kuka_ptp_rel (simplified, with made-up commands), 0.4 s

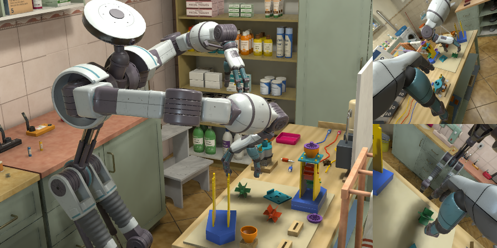R joints 121 19 -111 88 128 -92 -125, 614 3 962, 1 0 -100, -99 -12 -1, 86, tips 21 4 153, 30 111 155, 5 111 155. L joints 96 97 -52 132 110 -66 -8, 470 362 1195, 1 0 -100, -72 70 -1, 119, tips 22 14 152, 30 -130 154, 6 -130 154. Torso joints 472. Camera 1132 -1714 1784, -38 87 -33, 92 38 -4

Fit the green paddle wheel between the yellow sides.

R: PTP_REL {A1 0.00, A2 -0.13, A3 -0.95, A4 -0.27, A5 0.14, A6 0.57, A7 -0.10}
R: GRIP(86.7)
L: PTP_REL {A1 0.08, A2 -0.01, A3 0.10, A4 0.08, A5 0.01, A6 -0.08, A7 0.12}
